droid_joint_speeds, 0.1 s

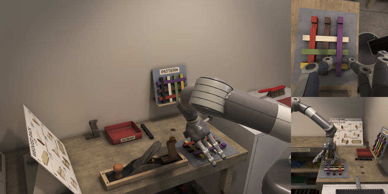R joints -49 67 -65 111 33 62 145, 515 -95 36, -18 -33 -93, -93 36 5, 11, tips 0 -20 175, 30 116 165, 0 15 177, -30 124 157. Torso joints 818. Base. Camera -20 894 793, 62 -67 -41, -73 -68 1

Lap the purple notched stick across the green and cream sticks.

[0.00, 0.02, 0.02, 0.00, 0.03, -0.02, 0.01, 1.00, 0.000, 0.000, 0.000, 0.000, 0.000, 0.000, 0.000, 0.000, 0.000, 0.000, 0.000, 0.000, 0.000, 0.000, 0.000, 0.00]
